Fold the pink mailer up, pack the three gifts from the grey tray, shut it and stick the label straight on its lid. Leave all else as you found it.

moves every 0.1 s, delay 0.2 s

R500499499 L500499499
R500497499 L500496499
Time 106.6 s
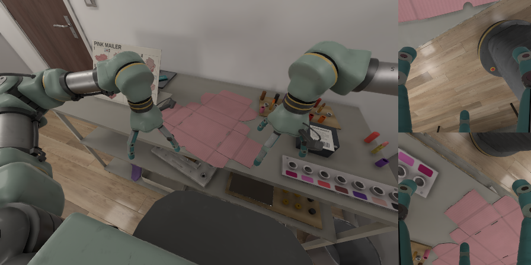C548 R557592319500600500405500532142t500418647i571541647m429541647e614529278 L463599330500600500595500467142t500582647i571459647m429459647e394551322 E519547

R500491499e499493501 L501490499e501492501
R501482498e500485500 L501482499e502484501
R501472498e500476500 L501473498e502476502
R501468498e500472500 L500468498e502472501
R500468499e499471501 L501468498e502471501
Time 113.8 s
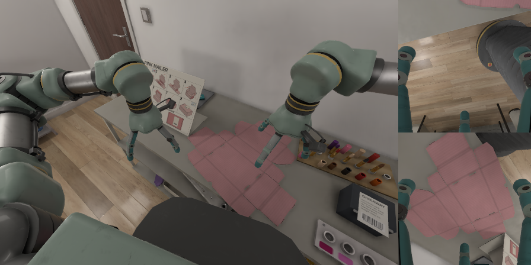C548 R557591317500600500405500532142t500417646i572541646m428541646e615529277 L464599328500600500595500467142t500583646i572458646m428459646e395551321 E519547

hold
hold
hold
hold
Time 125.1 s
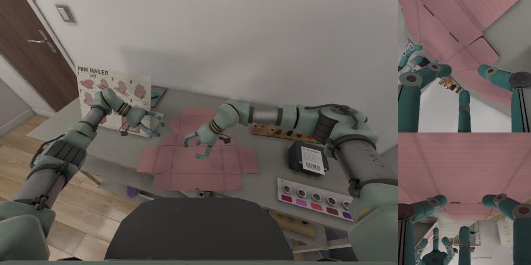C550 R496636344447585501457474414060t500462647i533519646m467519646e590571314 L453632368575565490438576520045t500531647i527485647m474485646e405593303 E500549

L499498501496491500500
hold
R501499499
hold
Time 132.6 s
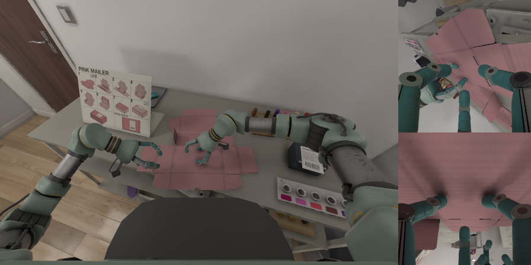C549 R496647346447585502456474414059t500463646i532519647m467519646e588578315 L456635326576565499435576501045t500531646i527485647m474485646e386614263 E500549

L510521494
L519511499
Ri518497502 L518502500
hold
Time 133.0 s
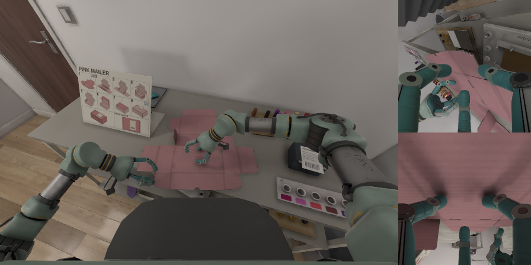C549 R496647346447585502455474414059t500463646i532519646m467519646e588578315 L453645316577564499436577501045t500531646i527485647m474485646e384616252 E500549

hold
Ri518498502 Lt500498500
hold
hold
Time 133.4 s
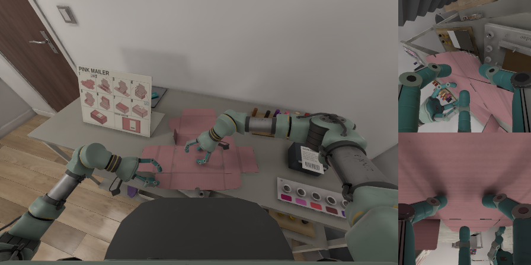C549 R497647346447585502455474414059t500463646i532518646m467519646e588578315 L457645316576565499435576501046t500532646i527485647m474485646e385618253 E500549

L504499499500500499500t500497500
L503498499t500497501
L503496499
Ri519499502 L504493499t500496500
L505487499e502502503
L507480499t500495499
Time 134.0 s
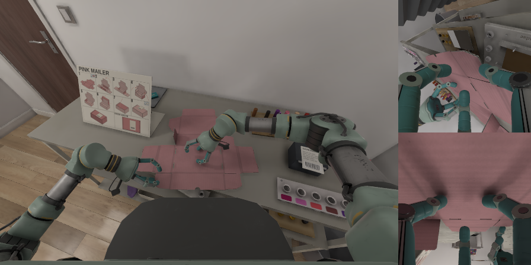C549 R497647346447585502455474414059t500463646i532519646m467519646e588578315 L457645316576565499435576501046t500533648i527485647m474485646e385618253 E500549

L512472500t500494498
Rt500492502 L519467500
L530467500t500494498
Rt500492501 L539471499500500499500
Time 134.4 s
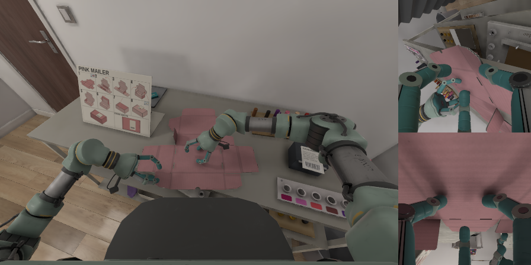C549 R497647346447585502455474414059t500463646i533518646m467519646e588578315 L458638316576565499435576501046t500532647i527485647m474485646e385617254 E500549

Ri519500502 L547482499500500502500t500498500
L551495499500500504500t500501501
L547510500500500504500t500503501
Ri520500502 L541523500500500503500t500504501
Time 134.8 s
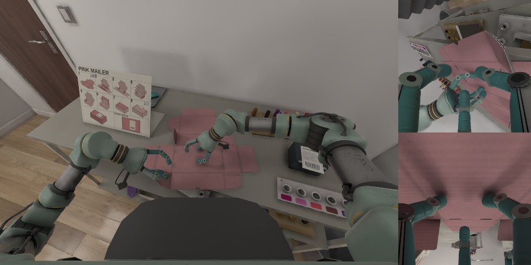C549 R496647346447585502456474414059t500463646i532518646m467519646e588578315 L471629315575566499434575501042t500526646i527485647m474485646e389618262 E500549

L532536498500500503500
L525542496500500504500
L516533496
Ri520501502 L506515498500500503500t500499500i499500500
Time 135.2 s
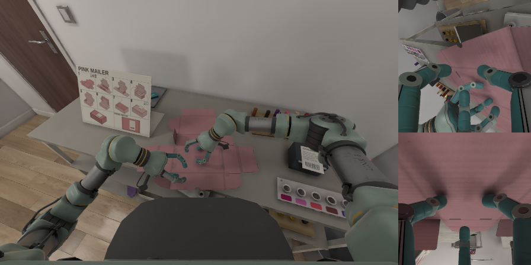C549 R496647346447585501456474414059t500463646i533518646m467519646e587578315 L484638315572569499431572501045t500530647i527485647m474485646e399623267 E500549

L496493498500500508500t500495499i494503499m505503499
Rt500493502 L487479498500500516500t500497500i497501500m502502500
L480477498501500523500t500499500
Ri521501502 L475483498501500527500t500491497i489506496m510506496
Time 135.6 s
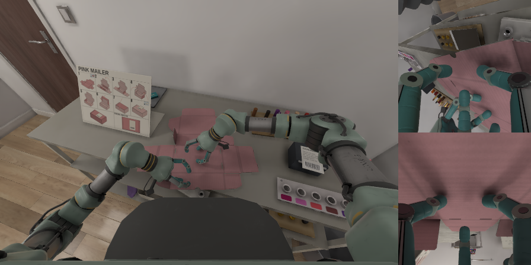C549 R496647346447585501456474414059t500462646i532518646m467519646e587578315 L486643314568574499426568501040t500527646i524486646m476486646e402625266 E500549

Ri521501502 L471493497500500529500t500497500i498502500m502501500e486458543
L470499497500500529500t500497501i497502501m502501501e487453543
L477503498500500528500t500499502i500500502m500500502e494451545
Ri521502502 L485504500500500526500t500497501i497502501m502501501e503454546
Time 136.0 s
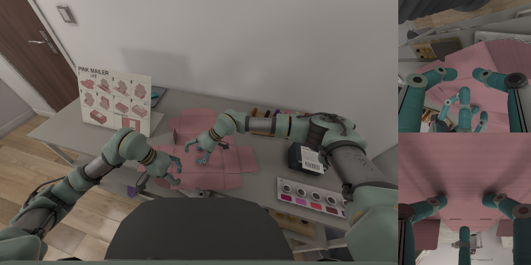C549 R496647346447585501456474414059t500463646i533519646m467519646e587578315 L477638313541591500409541502028t500522645i518489645m481489645e397614280 E500549

L493503500500500518500t500495500i496502500m504502500e508467535
Lt500494500i495503500m504502500e505480520
L501501499500500503500t500494500i495503500m504502500
Rt500492502 L504501500t500495500i495503500m504502500e503495506
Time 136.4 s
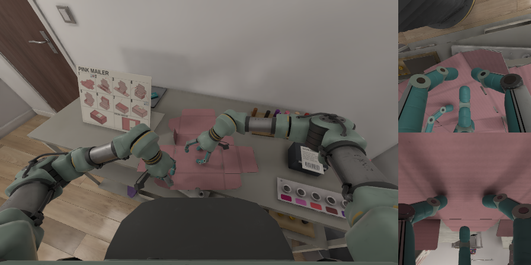C550 R496647346447585502456474414059t500463646i533519646m467519646e587578314 L471640313515599500401515502023t500519647i516491647m482490646e396598295 E500549

L504500501t500495500i495503500m504502500
L503498503499500500500t500494500i495503500m504502500
Rt500492502i522502502 L501493508497500500500t500495500i495503500m504502500
L500489514495500500500t500494500i495503500m504503500
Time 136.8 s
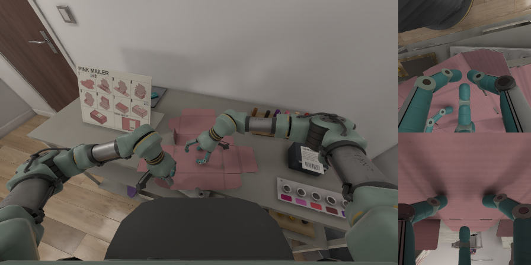C550 R496647346447585502456474414059t500463646i533519646m467519646e588578314 L472640313514599500401514501011t500512647i511494647m487492647e397596297 E500549

L500487524493500500500t500495500i495503500m504503500
Ri522502503 L500488532491500500500m504503500
L501493538490500500500t500497499m505502500
L501499540490500500500m505503500
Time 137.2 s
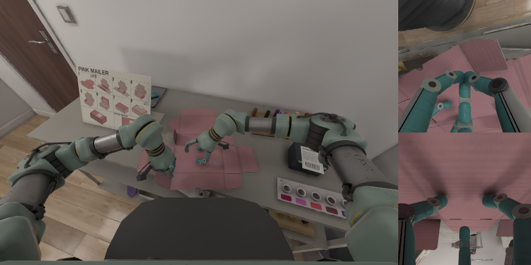C549 R496647346447585502456474414059t500463646i533519646m467519646e588578315 L472637318514599494401514501001t500507648i507495648m491495647e398593300 E500549

L500507537491500500500t500494497i492505496m505503497
L500511532492500500500i493505496
Rt500491502i523502502 L500513524494500500500i494504496
L500511516496500500500i493505496
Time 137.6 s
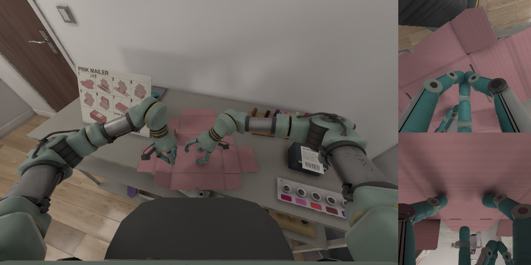C550 R496647346447585501456474414059t500463646i532519647m467519646e587578314 L472637331513598482401513499000t500507648i506496648m493496648e403589306 E500549

L500501500500500500500m505503497
L499490485505500500500i493505496
L499484471508500500500i493504496
L499485467509500500500t500495497i494504496
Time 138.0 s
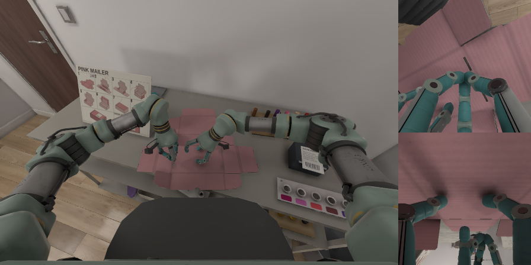C550 R496647346447585501456474414059t500463647i532519647m467519646e587578314 L472640335513597478401513499000t500506648i506496648m492496647e407589308 E500549

L500491476506500500500t500503499i501500498m499499499
Rt500491501 L500496488t500516500i513493499m489493500
Lt500521499i520489499m482490500
Ri524503502 Lt500521500i519489500m483490501
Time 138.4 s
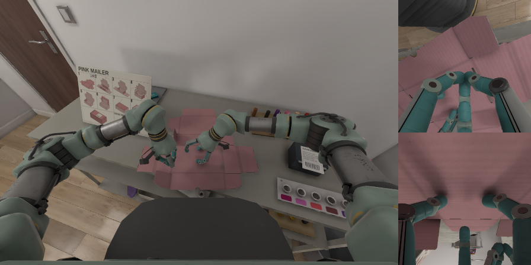C549 R496647346447585502456474414059t500463647i532519647m467519646e588578315 L472636326513598488401514500001t500508647i507495647m492495646e402589305 E500549

Lm489494500
Lt500505500
Li502500500
Ri524503501
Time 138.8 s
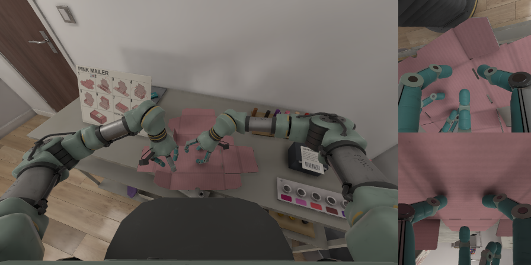C550 R496647346447585501456474414059t500463646i532519647m467519646e587578314 L472636326513598488401514500044t500531647i526485647m475485647e401590304 E500549

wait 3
Ri524503502 L500496500500500499500
L497479501500499496500
L492463502501499491500
L479460506503498483500
Ri525504502 L466472510505498476500
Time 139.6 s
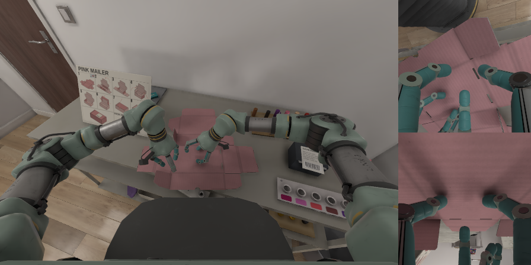C550 R496647346447585501456474414059t500463646i533519646m467519646e587578314 L472634326515598487401515500045t500531647i527485647m474485647e401589304 E500549

L454486514507498471500
L448496517509498470500
L446506519508498473500
Rt500491502 L447517521505499477500
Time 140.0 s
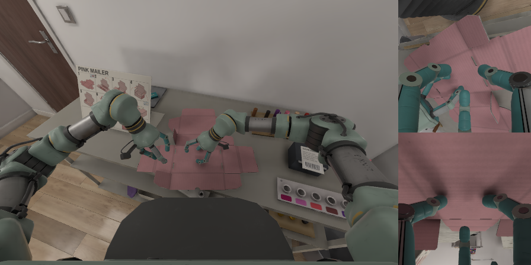C550 R496647346447585501456474414059t500463646i533519646m467519646e587578314 L463623329538592492408538499045t500531647i527485647m474485647e387589293 E500549

L450526522502500481500
L452532522501500483500
L456537521500500485500
L461540518500500486500
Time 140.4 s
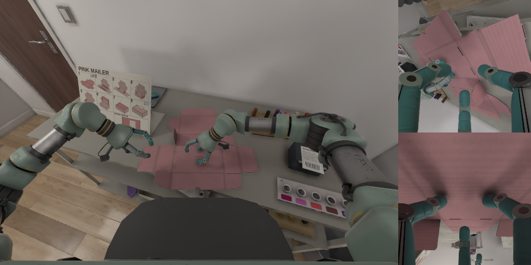C549 R496647346447585501456474414059t500463646i533519646m467519646e588578315 L448626335562579499421562501045t500531647i527485647m474485647e376593276 E500549

L476538512500500491500
L491533506
L509521502
L518510500
